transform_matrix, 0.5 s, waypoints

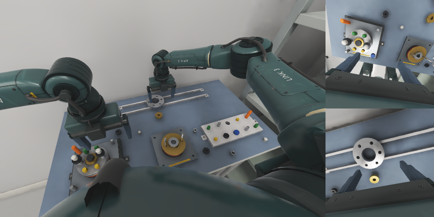R 572 -175 72, -1 0 -100, -1 -100 0, 110. L 330 67 190, 0 -1 -100, -1 -100 1, 107. Base. Camera 104 -25 531, 64 -21 -74, -32 -95 0
right matrix: 1.000 -0.006 -0.008 0.572 -0.006 -1.000 0.000 -0.175 -0.008 0.000 -1.000 0.072; gripper: 0.110
left matrix: 1.000 -0.007 -0.002 0.330 -0.007 -1.000 -0.005 0.067 -0.002 0.005 -1.000 0.190; gripper: 0.107
base: 0.000 0.000 0.000

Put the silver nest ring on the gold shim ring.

right matrix: 1.000 -0.005 -0.001 0.608 -0.005 -1.000 0.001 -0.148 -0.001 -0.001 -1.000 0.057
left matrix: 1.000 -0.005 -0.004 0.329 -0.005 -1.000 -0.003 0.070 -0.004 0.003 -1.000 0.190
